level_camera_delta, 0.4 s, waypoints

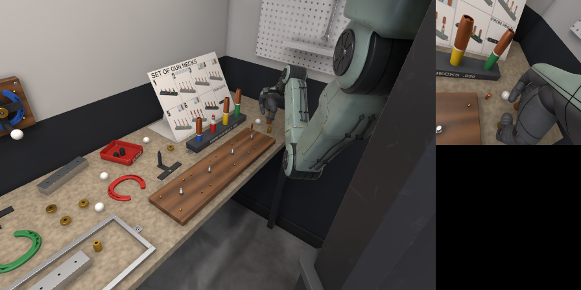R 234 559 1027, 0 100 0, -25 0 97, 13, tips 22 34 128, 23 79 131, 8 53 89, -14 48 79. Base. Camera 644, 3 57 82, 100 -5 0

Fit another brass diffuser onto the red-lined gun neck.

R533536513500508500501t500500501i500500500m500500500r500500500 B500500500
